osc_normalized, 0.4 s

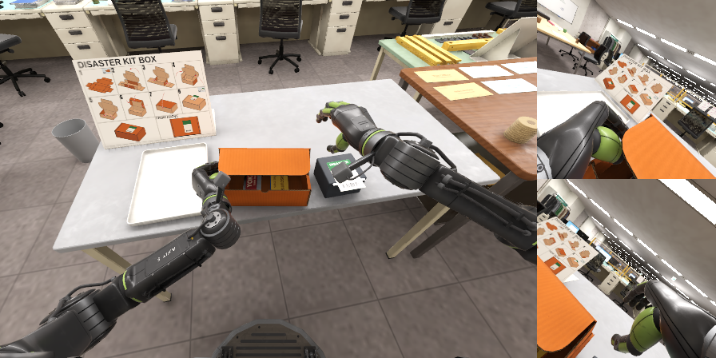R 533 -142 1016, 60 19 -78, 72 29 63, 58, tips 15 10 124, 21 84 126, 4 83 126, -13 84 122, -28 86 109. L 530 132 907, 90 -31 -32, -35 -93 -8, 0, tips 15 -36 124, 17 -51 124, 5 -50 125, -13 -60 120, -27 -49 109. Base. Head 0 50. Camera 98 -1 1363, 64 0 -77, 0 -100 0

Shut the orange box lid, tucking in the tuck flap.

[-0.112, 0.543, 0.058, -0.060, 0.004, 0.200, -0.21, 0.000, 0.000, 0.000, 0.000, 0.000, 0.000, 0.000, 0.000, 0.000, 0.000, 0.000, 0.000, 0.000, 0.000, 0.000, 0.000, 0.000, 0.000, 0.000, 0.000, 0.000, 1.00, -0.009, 0.000, 0.000, 0.004, -0.003, 0.007, 0.000, 0.000, 0.000, 0.000, 0.000, 0.000, 0.000, 0.000, 0.000, 0.000, 0.000, 0.000, 0.000, 0.000]
